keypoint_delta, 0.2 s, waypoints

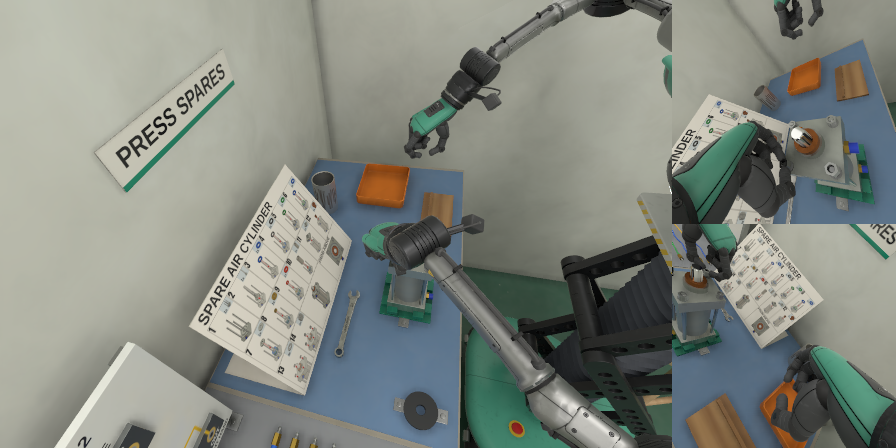R 172 500 657, 0 100 -1, -98 0 -18, 8, tips 17 30 106, 18 64 108, 6 44 74, -10 40 66, -21 39 60. L 62 544 375, 0 100 0, 30 0 -95, 2, tips 17 -34 106, 18 -58 108, 7 -44 64, -10 -41 57, -22 -41 52. Base. Camera 729, -7 74 67, 100 10 0

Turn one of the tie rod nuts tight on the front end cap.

R500500500496500499505500500t500500500i500500500m500499500r500500500l500500499 L502499501491501504507501497t502492496i502509495m500499499r499499500l500499500 B500500500
